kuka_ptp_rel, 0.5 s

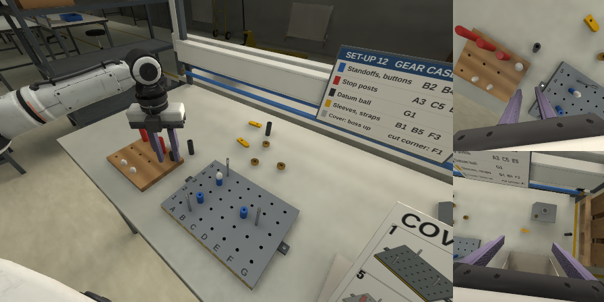R joints 124 64 -91 110 -81 105 -117, 438 -334 309, 28 -9 -95, -31 -95 0, 128. L joints 76 59 -70 96 84 -98 57, 476 343 96, 0 -1 -100, 38 -93 1, 35. Torso joints 375. Base. Camera 148 31 500, 69 27 -67, 37 -93 0

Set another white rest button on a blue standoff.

R: PTP_REL {A1 0.05, A2 -0.06, A3 0.02, A4 -0.11, A5 0.04, A6 0.07, A7 -0.04}
L: PTP_REL {A1 -0.29, A2 11.87, A3 -1.74, A4 -10.92, A5 1.46, A6 4.21, A7 -22.00}
